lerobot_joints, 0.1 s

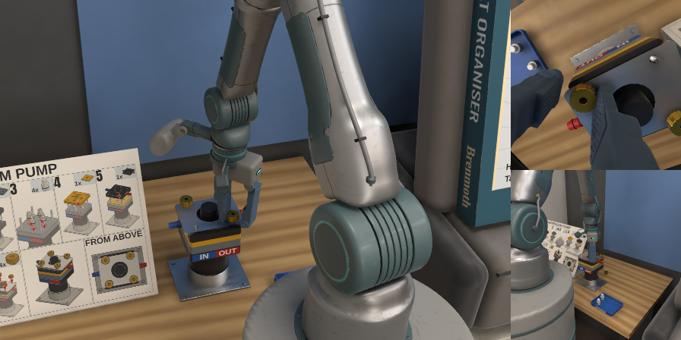R joints -13 32 129 0 19 54, 433 93 186, 1 0 -100, 65 76 0, 33. Torso joints 378. Base. Camera -619 366 1086, 77 -24 -59, -26 -96 5
{"j1.pos": -12.9, "j2.pos": 32.2, "j3.pos": 128.7, "j4.pos": -0.3, "j5.pos": 18.7, "j6.pos": 54.0, "grip.pos": 37, "t1.pos": 377.6, "forward.pos": 0.0, "left.pos": 0.0, "turn_left.pos": 0.0}

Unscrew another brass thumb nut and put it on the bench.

{"j1.pos": -12.7, "j2.pos": 32.3, "j3.pos": 128.4, "j4.pos": 0.8, "j5.pos": 19.1, "j6.pos": 52.8, "grip.pos": 23, "t1.pos": 377.6, "forward.pos": 0.1, "left.pos": -0.2, "turn_left.pos": 0.0}
